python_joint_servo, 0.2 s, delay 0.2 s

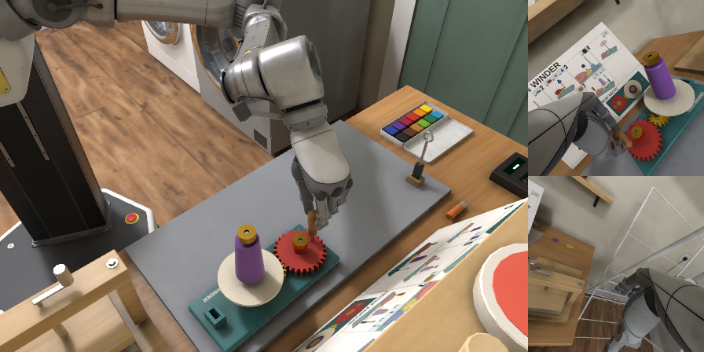R joints 100 43 -64 103 -108 95 -100, 562 7 291, 0 0 -100, 100 0 0, 104, tips 9 -10 133, 25 112 135, 7 113 135, -11 113 131. L joints -1 77 6 113 59 -68 33, 546 589 109, 1 1 -100, -98 -17 -1, 6, tips 16 -36 134, 17 -68 136, 7 -48 67, -12 -47 60. Torso joints 592. Camera 961 406 651, -68 17 -71, 27 96 -3
right.servo_j([1.748, 0.745, -1.116, 1.801, -1.880, 1.649, -1.748])
right.gripper.move(0.104)
right.move_thumb(0.009, -0.010, 0.133)
right.move_index(0.025, 0.112, 0.135)
right.move_middle(0.007, 0.113, 0.135)
right.move_ring(-0.011, 0.113, 0.131)
left.servo_j([-0.021, 1.338, 0.103, 1.975, 1.033, -1.178, 0.584])
left.gripper.move(0.006)
left.move_thumb(0.016, -0.036, 0.134)
left.move_index(0.017, -0.068, 0.136)
left.move_middle(0.007, -0.048, 0.067)
left.move_ring(-0.012, -0.047, 0.060)
torso.move(0.592)

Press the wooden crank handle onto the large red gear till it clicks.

left.servo_j([-0.024, 1.325, 0.090, 1.972, 1.015, -1.168, 0.584])
left.gripper.move(0.000)
left.move_thumb(0.016, -0.045, 0.132)
left.move_index(0.019, -0.059, 0.133)
left.move_middle(0.007, -0.048, 0.068)
left.move_ring(-0.011, -0.046, 0.060)
